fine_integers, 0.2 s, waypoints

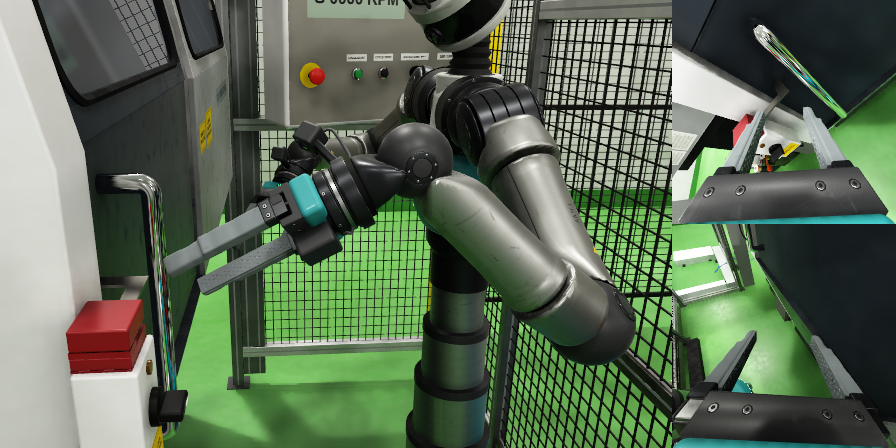R 354 -66 1012, 39 72 -57, 86 -50 -4, 80. L 394 432 1168, 89 -1 -46, -32 -72 -61, 56. Camera 317 971 1392, -9 -95 -31, -100 9 1
35394,-6624,101189,-21052,-11795,-10741,8000,39434,43214,116822,-22248,8986,-13558,5631

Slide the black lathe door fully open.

35397,-6613,101184,-21048,-11794,-10736,8000,40280,41370,117961,-23805,7782,-14071,5631
